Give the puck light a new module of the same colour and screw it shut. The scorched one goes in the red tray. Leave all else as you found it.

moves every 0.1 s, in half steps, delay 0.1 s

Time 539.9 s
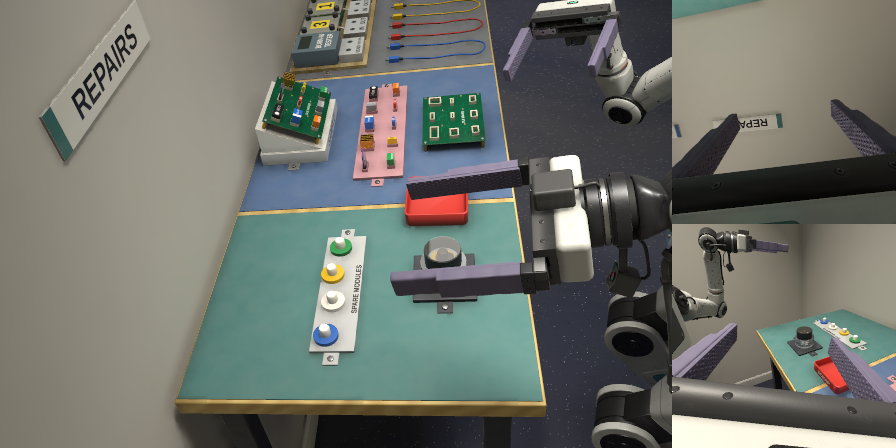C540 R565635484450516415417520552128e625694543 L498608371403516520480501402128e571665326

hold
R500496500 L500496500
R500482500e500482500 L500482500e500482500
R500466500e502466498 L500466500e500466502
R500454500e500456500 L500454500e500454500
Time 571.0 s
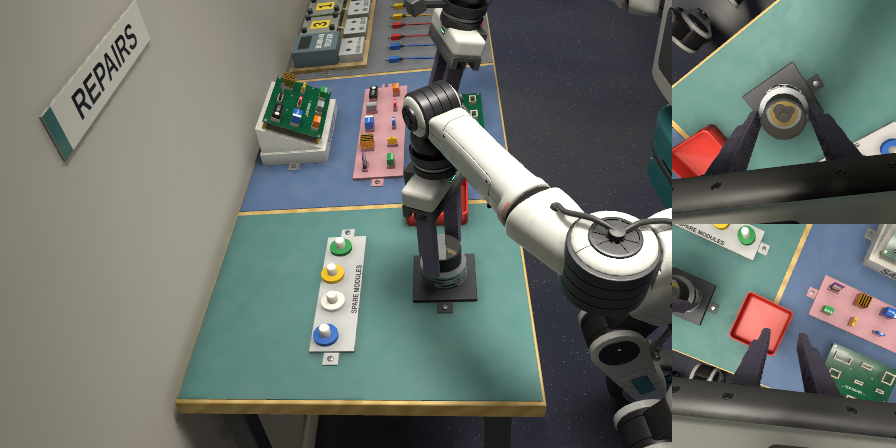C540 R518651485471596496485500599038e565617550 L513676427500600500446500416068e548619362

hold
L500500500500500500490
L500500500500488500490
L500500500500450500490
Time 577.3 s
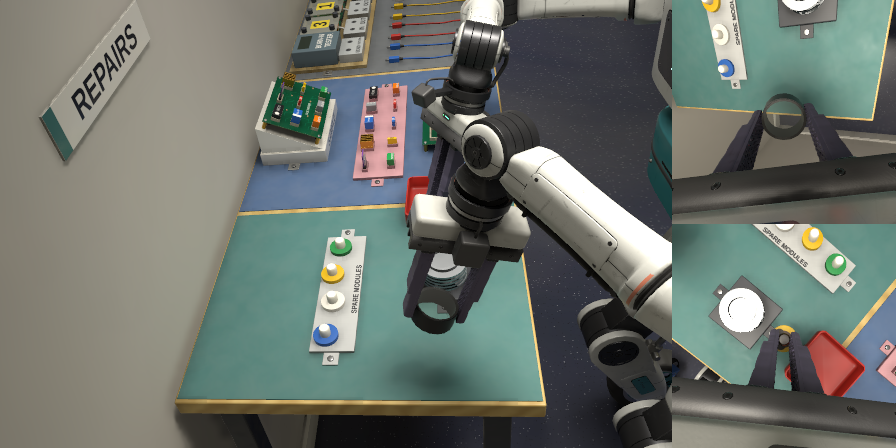C540 R513668451471595487460501592016e553622530 L505658385469595501595531497057e569613326

R501514591502520501500
R501510569502514501500
R502506542500510500500
R499502518 L500500500
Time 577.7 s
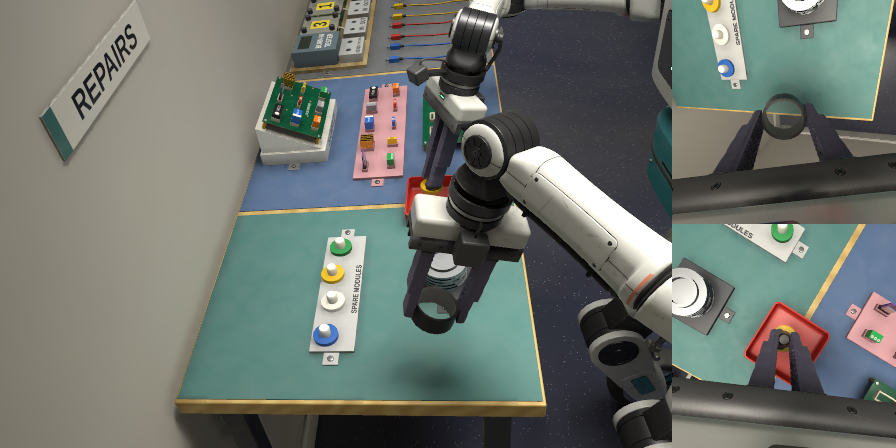C540 R514672471469595491474500596016e561624545 L505658385469595501595531497057e569613326

hold
R500500500
hold
R500506500
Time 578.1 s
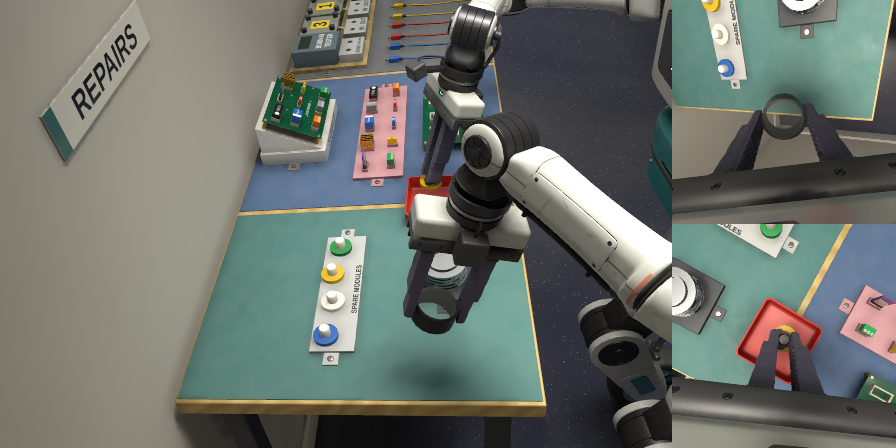C540 R514672473469595492476500597016e562624546 L505658385469595501595531497057e569613326

R500520500
R500534500
R500544500e505516503
R500546500e505514503
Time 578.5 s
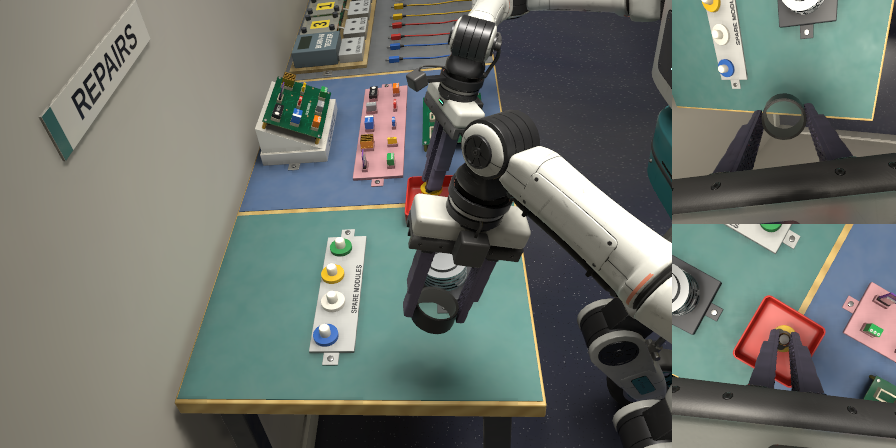C540 R514677473469595492476500597016e562626546 L505658385469595501595531497057e569613326

R502538501
R500524500
R500510500
hold
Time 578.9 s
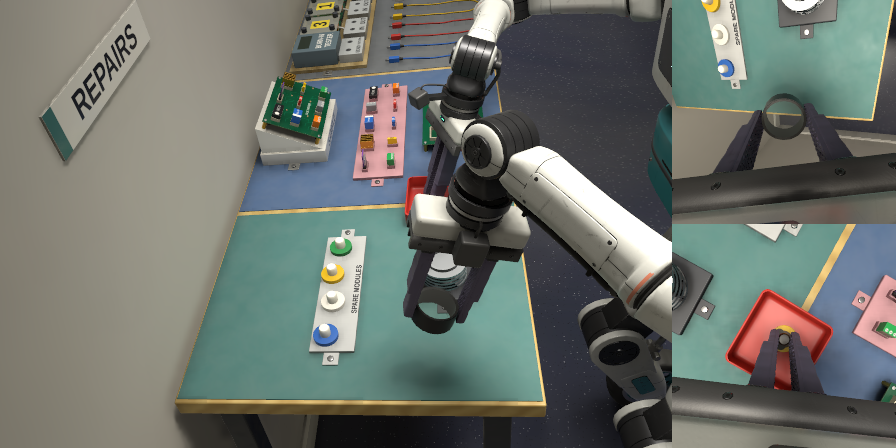C540 R514684473469595492476500597016e563629547 L505659385469595501595531497057e569612326

hold
R500502500500500500522
hold
hold
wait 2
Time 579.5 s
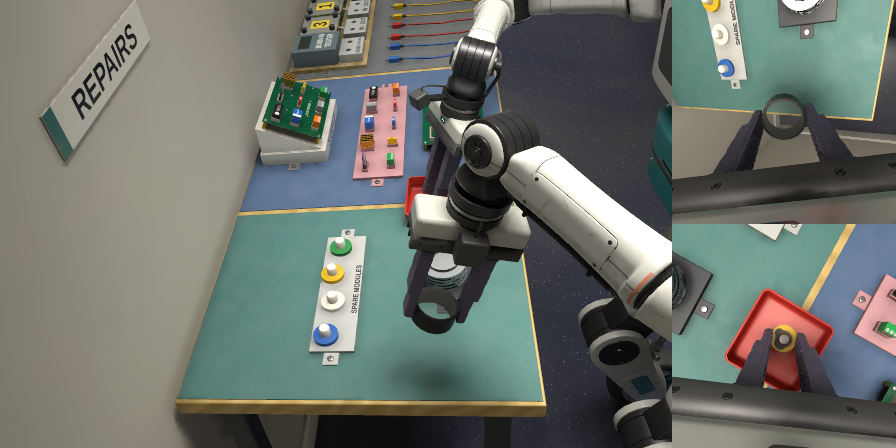C540 R514685473469595492476500597038e563629547 L505658385469595501595531497057e569612326

R500498500
R500494500
R500478500
R496458495
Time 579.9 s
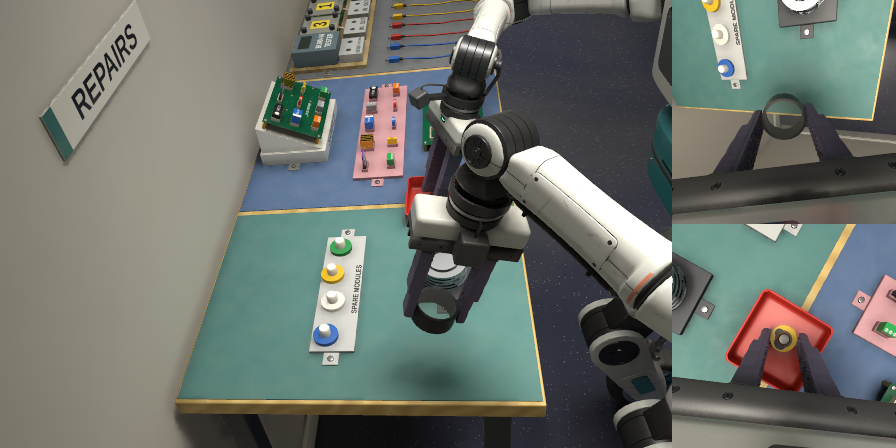C540 R514684473469595492476500597038e563629547 L505658385469595501595531497057e569612326

R485438485500498500500
R469436474
R443462453501494503500
R426490435500492504500
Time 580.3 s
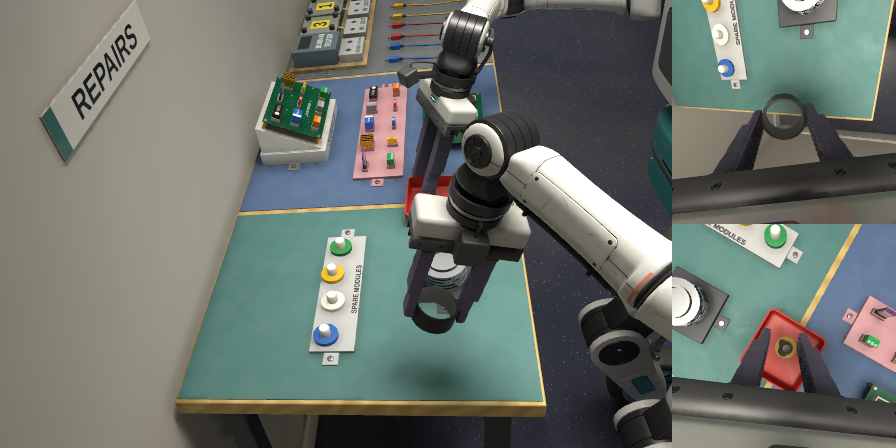C540 R508671469469595491474500597038e560624543 L505658385469595501595531497057e569612326

R418502428498492504500
R417506430498490504500
R417506430500490504500
R417506430499492506500
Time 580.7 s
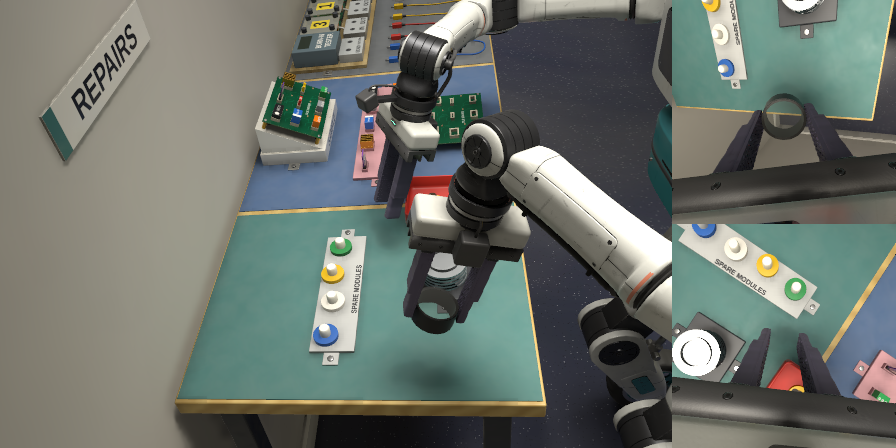C540 R491672453468594489467500595038e551622526 L505658385469595501595531497057e569612326

R421504432499492506500
R429504441499494506500
R447504455499496506500
R465504472498496504500
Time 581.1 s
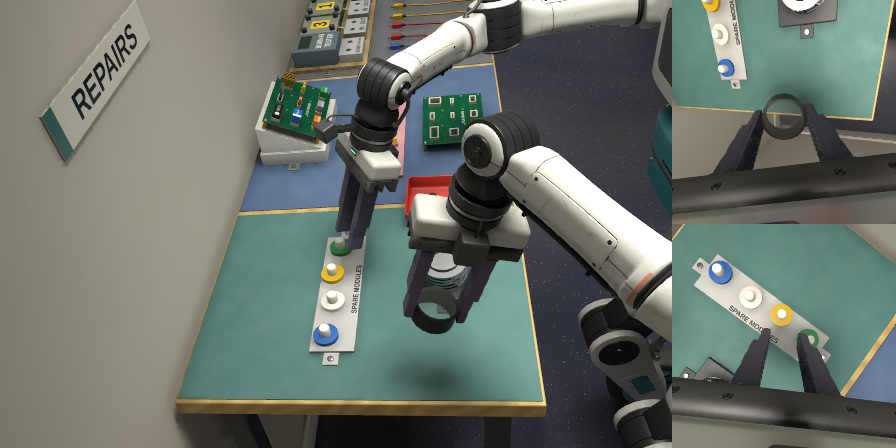C540 R475672439467593487463500593038e547620505 L505658385469595501595531497057e569612326

R483502489
R495500497
hold
hold
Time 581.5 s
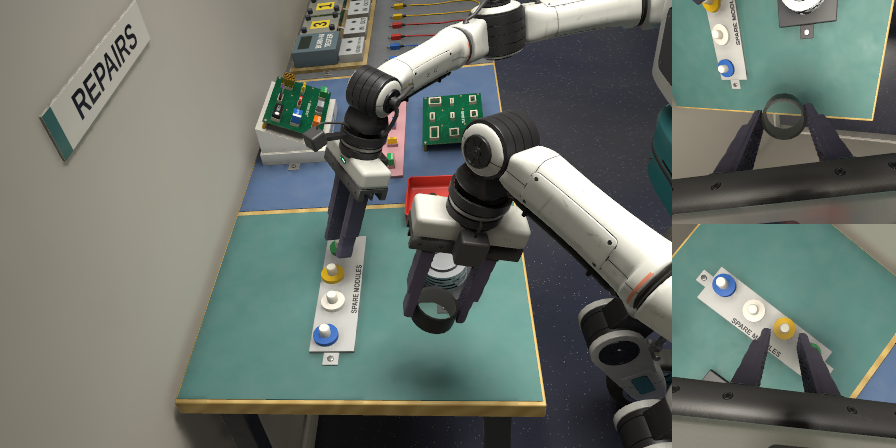C540 R472673437466593485461500592038e547620499 L505658385469595501595531497057e569612326

R494512499501500503496
R490526497
R487536495
R485540494
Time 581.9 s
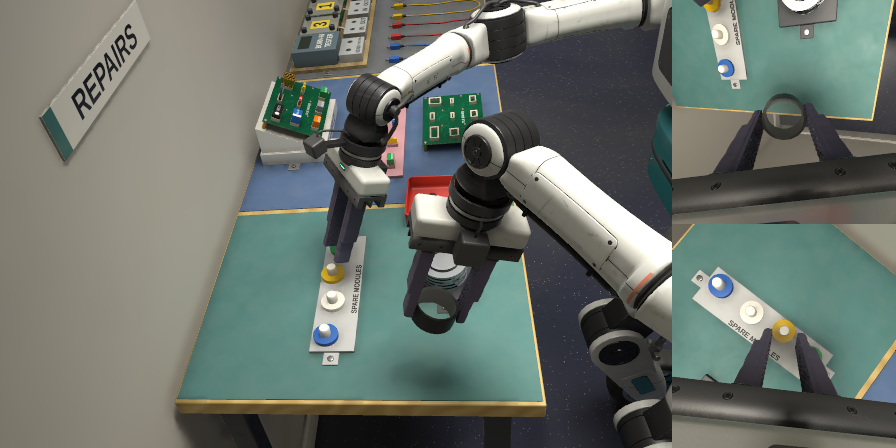C540 R470676436465593486461500592034e547621498 L505658385469595501595531497057e569612326

R486536492
R488528496
R495514497
R498504499
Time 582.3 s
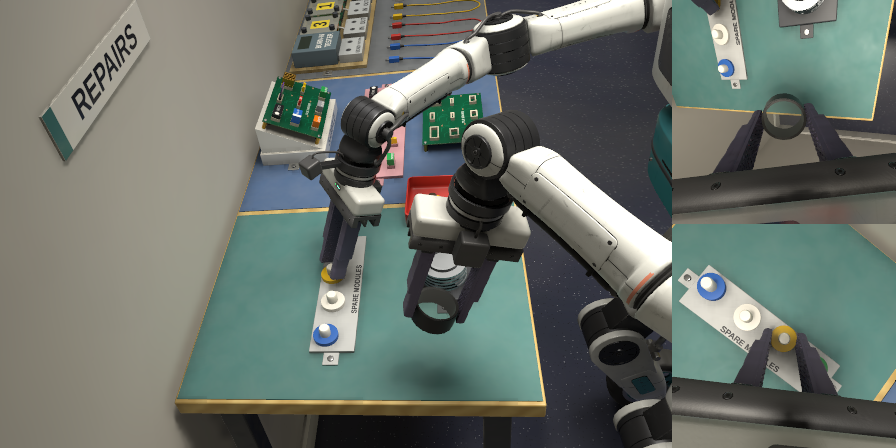C540 R467684435465593486461500592034e548624493 L505658385469595501595531497057e569612326

hold
hold
R500500500500500500466
hold
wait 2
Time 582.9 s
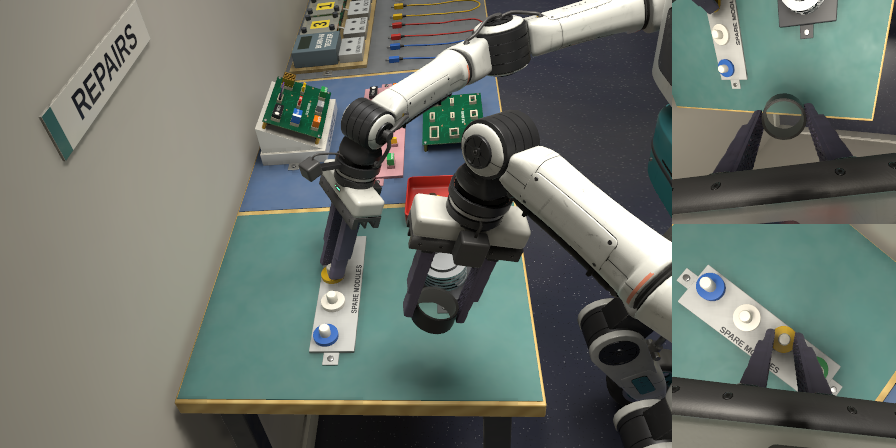C540 R467684435465593486461499592017e548624493 L505658385469595501595531497057e569612326

hold
hold
R500496500
R500480500
R502462501
